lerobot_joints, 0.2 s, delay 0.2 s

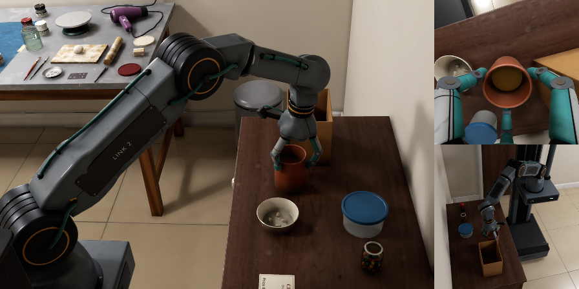R joints 50 56 65 -13 75 -29, 480 -450 95, 4 13 -99, 70 -71 -7, 73, tips 0 -45 146, 39 24 146, -37 21 146. Torso joints 520. Camera -515 -436 921, 78 13 -61, 11 -99 -8
{"j1.pos": 49.7, "j2.pos": 55.9, "j3.pos": 65.0, "j4.pos": -13.5, "j5.pos": 74.9, "j6.pos": -29.0, "grip.pos": 51, "thumb_x.pos": 0.0, "thumb_y.pos": -44.7, "thumb_z.pos": 146.2, "index_x.pos": 39.4, "index_y.pos": 23.5, "index_z.pos": 146.3, "middle_x.pos": -36.8, "middle_y.pos": 21.4, "middle_z.pos": 146.5, "t1.pos": 520.2}

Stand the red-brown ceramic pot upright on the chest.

{"j1.pos": 49.5, "j2.pos": 56.1, "j3.pos": 65.4, "j4.pos": -13.7, "j5.pos": 74.1, "j6.pos": -28.3, "grip.pos": 41, "thumb_x.pos": 0.0, "thumb_y.pos": -20.7, "thumb_z.pos": 140.2, "index_x.pos": 7.8, "index_y.pos": 5.9, "index_z.pos": 135.3, "middle_x.pos": -5.4, "middle_y.pos": 4.7, "middle_z.pos": 134.5, "t1.pos": 520.3}
